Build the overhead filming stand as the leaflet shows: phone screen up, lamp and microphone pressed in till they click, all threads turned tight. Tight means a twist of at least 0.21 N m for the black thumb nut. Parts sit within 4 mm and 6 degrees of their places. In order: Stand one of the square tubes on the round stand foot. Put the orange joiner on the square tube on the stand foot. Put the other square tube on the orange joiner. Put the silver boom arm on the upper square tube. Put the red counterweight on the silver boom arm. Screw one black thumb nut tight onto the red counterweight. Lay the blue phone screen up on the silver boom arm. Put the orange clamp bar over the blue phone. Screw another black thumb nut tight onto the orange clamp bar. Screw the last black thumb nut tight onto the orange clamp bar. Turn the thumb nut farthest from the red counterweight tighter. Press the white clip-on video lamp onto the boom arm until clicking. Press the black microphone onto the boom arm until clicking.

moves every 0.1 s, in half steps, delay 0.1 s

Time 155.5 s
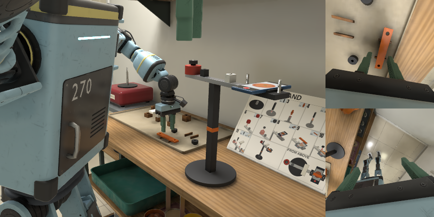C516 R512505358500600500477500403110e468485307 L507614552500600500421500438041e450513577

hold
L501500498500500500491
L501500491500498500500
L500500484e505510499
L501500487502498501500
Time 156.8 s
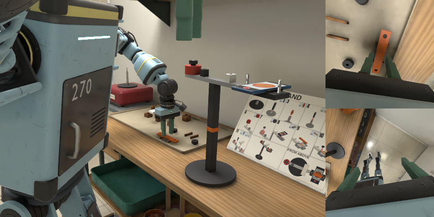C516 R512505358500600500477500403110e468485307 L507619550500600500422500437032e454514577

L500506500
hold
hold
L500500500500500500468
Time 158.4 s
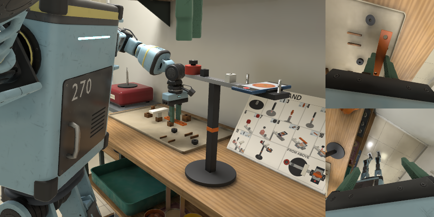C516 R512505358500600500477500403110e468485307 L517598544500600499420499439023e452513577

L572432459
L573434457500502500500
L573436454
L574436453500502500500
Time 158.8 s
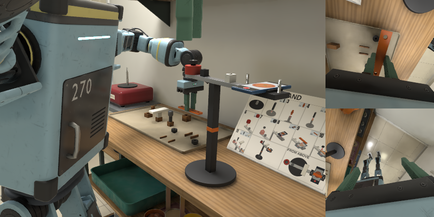C516 R512505358500600500477500403110e468485307 L533583535500600499420499440023e466513576

L571438449500502500500
L570438446500504500500
L569440445e579486467
L568440442e581480459
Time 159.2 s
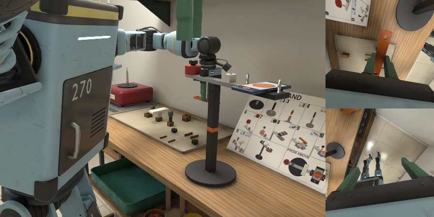C516 R512505358500600500477500403110e468485307 L548570524499600499418499442023e483513571

L565438440500502500500e576478456
L562440437e575478451
L560440433e570476446
L556442431501502498500e568474442
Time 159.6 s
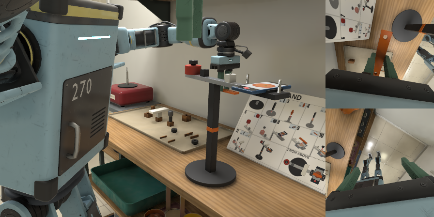C516 R512505358500600500477500403110e468485307 L562557511499600499418499443023e500508561

L552440426499504497500
L547446423
L543442418500502500500
L537446415500502500500
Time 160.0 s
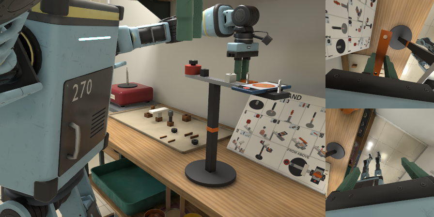C516 R512504358500600500477500403110e468486307 L573544495500600499417499445023e514503548

L530450409500502500500
L523454405500502500500e540468419
L515458402500504500500e533468420
L509464401e527474421
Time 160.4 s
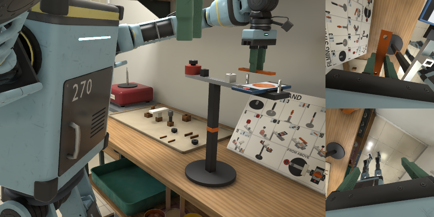C516 R512504358500600500477500403110e468485307 L578534475499600500416499446023e524496531

L499472398498502499500e523480421
L493476397499502497500e517482422
L487482395e515484423
L479494396500502500500e514490425
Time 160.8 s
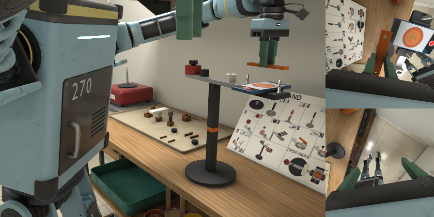C516 R512504358500600500477500403110e468485307 L577527452500600499415500448023e529491513

L475498403
L472498412498502499500
L473502427498502499500
L477506443500502500500
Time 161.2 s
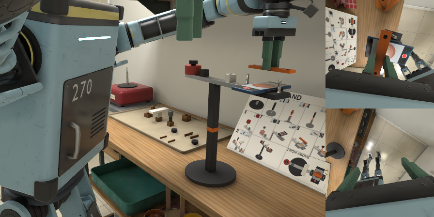C516 R512504358500600500477500403110e468485307 L572527432500600499414499449023e531490498

L487506467
hold
hold
hold
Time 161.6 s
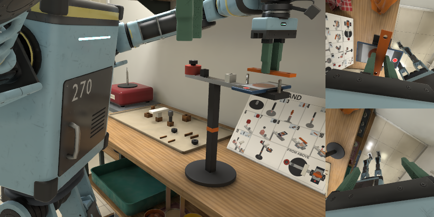C516 R512505358500600500477500403110e468485307 L569528426500600499414500449023e531490492

hold
hold
L493502512
L487504523
L488506521
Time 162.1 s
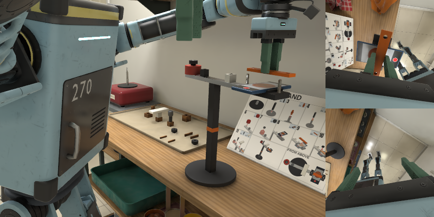C516 R512505358500600501477501403110e468485307 L569528427500600500414500449023e531490494

L492510514
hold
L500502500502500501500
hold
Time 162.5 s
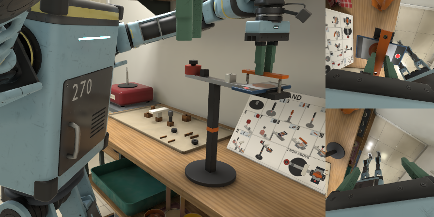C516 R512505359500600500477500403110e468485307 L567530431500600499414499449023e531491498

hold
L499500502
L499502502
L499506502500498500500
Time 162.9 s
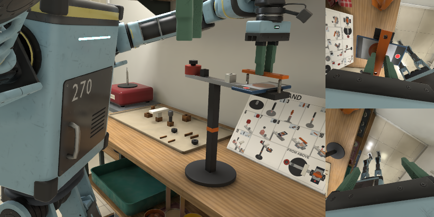C516 R512505358500600500477500403110e468485307 L567530431499600500414499449023e531491498

L499508502
L502510501e498498503
L502512501
L500510500
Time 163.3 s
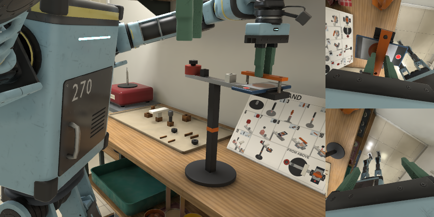C516 R512505358500600500477500403110e468485307 L567531431499600500414499448023e532492498

L500512500
L500512500
L500512500
L500512500
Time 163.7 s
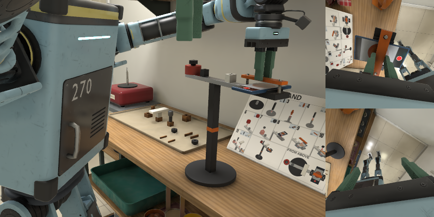C516 R512505358500600500477500403110e468485307 L567534431499600500414499448023e532492499

L500510500
L500510500
L500510500
L500510500
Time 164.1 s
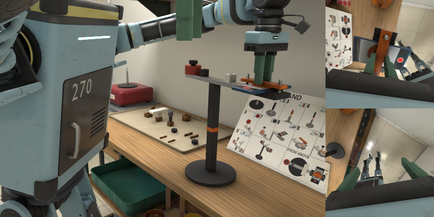C516 R512505358500600500477500403110e468485307 L567536431499600500414499448023e532494499

L500506500
L500500500
hold
hold
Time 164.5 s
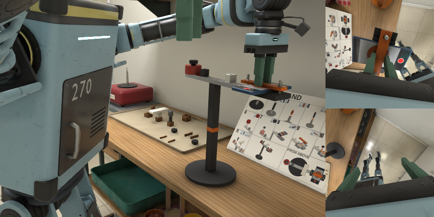C516 R512505358500600500477500403110e468485307 L567537431499600500414499448023e532494499

hold
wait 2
L499500502500500500517
hold
L500500500
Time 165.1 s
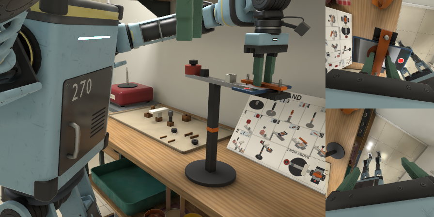C516 R512505358500600500477500403110e468485307 L567537431499600500414499448037e532494499

hold
L500494500500498500500
L499474502500492500500
L497458505498482499500
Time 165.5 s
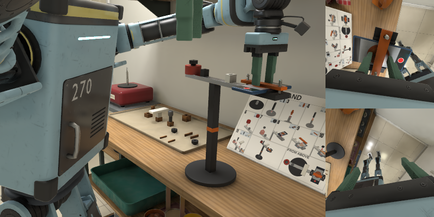C516 R512505358500600500477500403110e468485307 L567536431499600500415499447040e532494499

L495456516498472499500
L493462528500466500500
L491466539500464500500
L486472548500464500500
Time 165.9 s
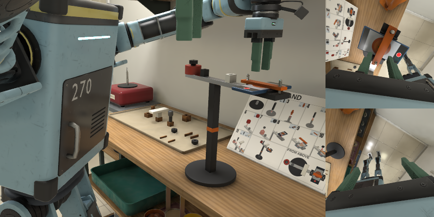C516 R512505358500600501477501403110e468485307 L566527435500600499428500430040e531490502

L483476557500464500500
L483480566500462500500e482486563
L480488574499462502500
L477494579499464502503
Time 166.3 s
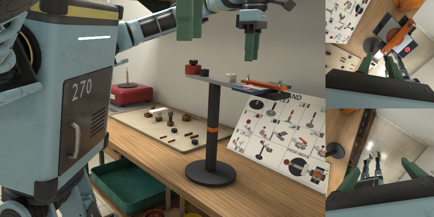C516 R512505358500600501477501403110e468485307 L562522448501600499450500413040e528487513

L475500583502464501500
L475504587502464501500
L474510589500464500500
L472516592500464500500e455514582
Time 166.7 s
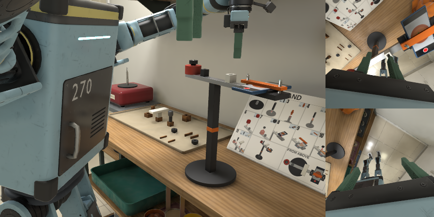C516 R512505358500600501477501403110e468485307 L557522466500600499475500403043e522489530

L471520594499462502500e449516579
L471526594499462502504e446524577
L471532594500464500500e441530574
L468540595502464501500
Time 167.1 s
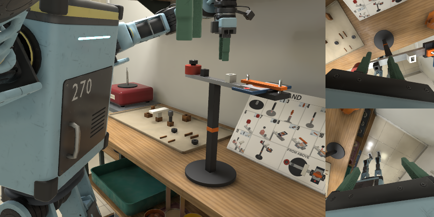C516 R512505358500600501477501403110e468485307 L551527487501600499503499400047e511493548

L469542593502464501500
L469550593501464503500
L469552590500464500500
L468554588500464500500
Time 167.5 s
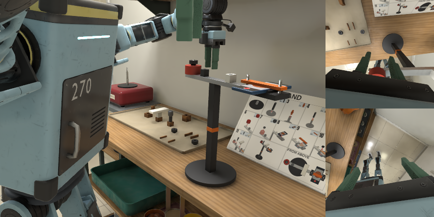C516 R512505358500600501477501403110e468485307 L545537507500600499530499405047e497501562

L470558584500466500500
L471562582500466500500
L470566580502466501500
L469568577502466501500
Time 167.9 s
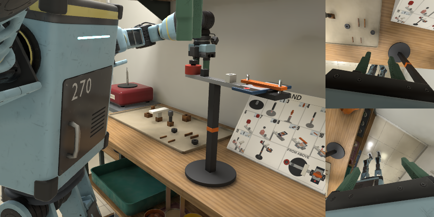C516 R512505358500600501477501403110e468485307 L538550525501600499554499416047e480509572

L470572575500466500500
L470574573500466500500e431528516
L471576571500468500500
L473578567500468500500
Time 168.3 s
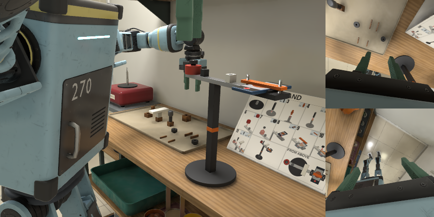C516 R512505358500600501477501403110e468485307 L532566541500600499573499432047e464515576

L471580566500468500500
L472582565500468500500
L473584563500468500500
L473584558500468500500e475508499
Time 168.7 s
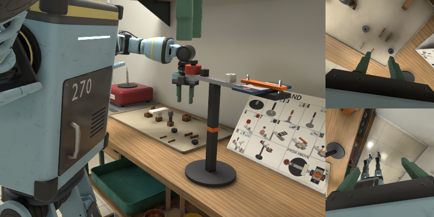C516 R512504358500600500477501403110e468485307 L526583556500600499587499452047e453517577

L473586558501468498500e478512499
L475586555501470498500
L475582550500472500500
L479572544500474500500
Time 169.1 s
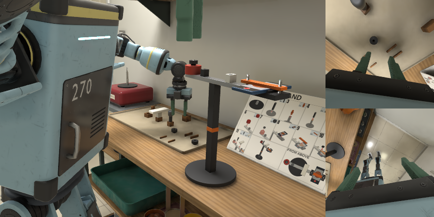C516 R512505358500600500477501403110e468485307 L520604569500600499597500476047e449518577

L481564537500478500500
L486548529500484500500
L494524515
hold
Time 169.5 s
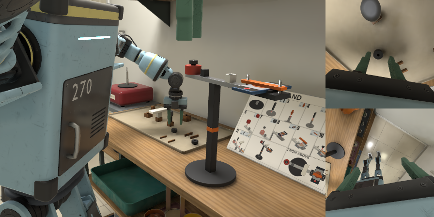C516 R512505358500600500477500403110e468485307 L517614576500600499599500487047e451518577

L500500500
hold
L499504497
L494514490502498501500
L493522484e516494500
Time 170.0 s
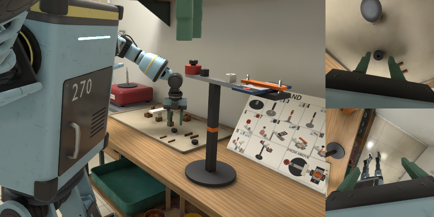C516 R512505358500600500477500403110e468485307 L517615575500600499599500487047e451518577

L497526489e521488500
L499526497e523492500
L500526500e526494499
L499524502
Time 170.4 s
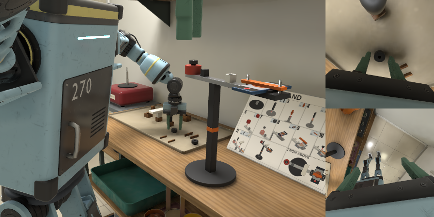C516 R512504358500600500477500403110e468485307 L516621573500600500599500488047e456517577

L502512501501500498500
L500504500
hold
hold
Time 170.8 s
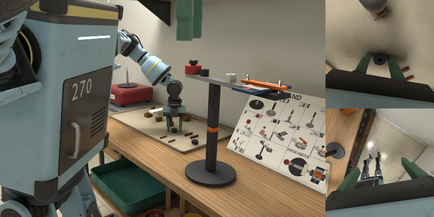C516 R512505358500600500477500403110e468485307 L516623573500600500599500488047e458516577

L500500500500500500460
L500500500500500500460
L500500500500500500460
hold
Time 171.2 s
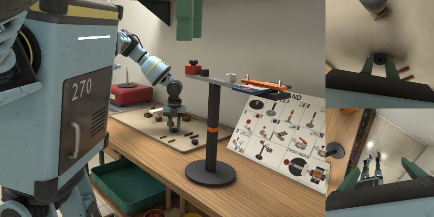C516 R512505358500600500477500403110e468485307 L516623573500600500599500488028e458516577

L500492500
L501472498500504500500
L507452492500508500500
L517444478500512500500
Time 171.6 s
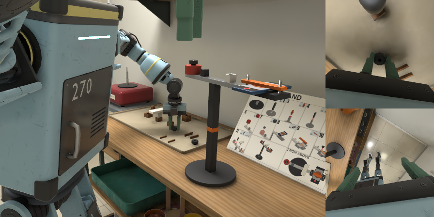C516 R512505358500600500477500403110e468485307 L516619573500600500599500486028e456516577

L531442462499514502500
L544442444499516502500
L552444433500516500500
L557448429500516500500
